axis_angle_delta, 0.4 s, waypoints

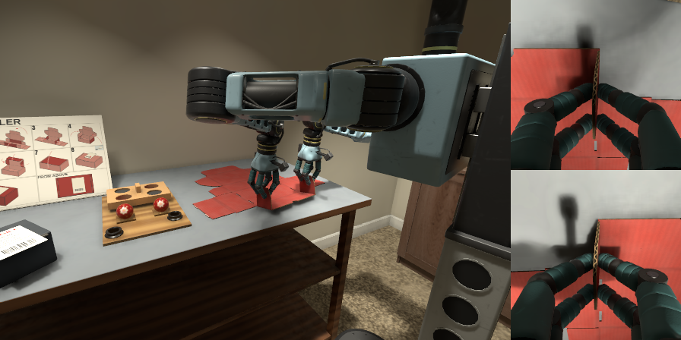R 414 -71 59, 7 -1 -100, 5 100 -1, 0, tips 19 -6 131, 19 8 131, -19 7 130, -19 -6 131. L 424 139 59, 7 1 -100, 5 100 1, 0, tips 19 7 130, 19 -7 131, -19 -7 130, -19 6 131. Base. Camera -147 684 385, 71 -64 -30, -66 -75 2

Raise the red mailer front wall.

right position: 1.0 -2.7 0.4; rotation: 0.04 1.00 0.06 21.2; gripper: 0.0; thumb: 0.0 1.2 -0.6; index: 0.0 -2.0 -1.1; middle: 0.0 -1.6 -0.9; ring: 0.0 1.7 -0.9
left position: 0.6 -2.8 0.3; rotation: 0.04 1.00 0.06 21.1; thumb: 0.0 -1.1 -0.5; index: 0.0 1.7 -0.9; middle: 0.0 1.7 -0.9; ring: 0.0 -1.8 -1.0
base: 0.0 0.0 0.0
